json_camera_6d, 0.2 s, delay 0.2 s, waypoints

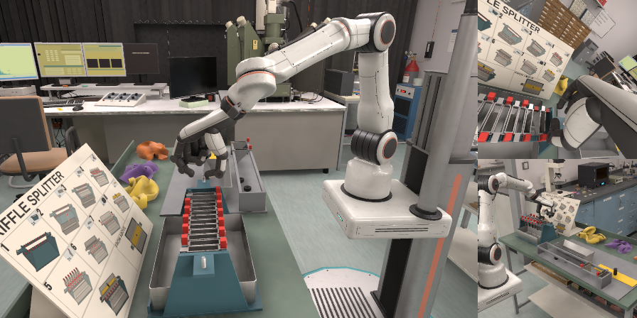R -102 49 807, -2 94 35, -96 -12 26, 13, tips 25 42 155, 25 91 157, 9 61 105, -14 57 93, -31 56 84. Base. Camera 509, 1 -94 -35
{"arm": {"position": [-0.102, 0.049, 0.807], "rotation": [-0.284, 0.331, -0.900, -0.959, -0.122, 0.258], "gripper": 0.013, "thumb": [0.025, 0.042, 0.155], "index": [0.025, 0.091, 0.157], "middle": [0.009, 0.061, 0.105], "ring": [-0.014, 0.057, 0.093], "little": [-0.031, 0.056, 0.084]}, "base": [0.000, 0.000, 0.000]}

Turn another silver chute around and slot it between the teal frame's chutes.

{"arm": {"position": [-0.085, 0.026, 0.861], "rotation": [-0.553, 0.298, -0.778, -0.833, -0.213, 0.511], "gripper": 0.014, "thumb": [0.025, 0.042, 0.155], "index": [0.025, 0.091, 0.157], "middle": [0.009, 0.062, 0.105], "ring": [-0.014, 0.057, 0.093], "little": [-0.030, 0.055, 0.084]}, "base": [0.000, 0.001, 0.000]}
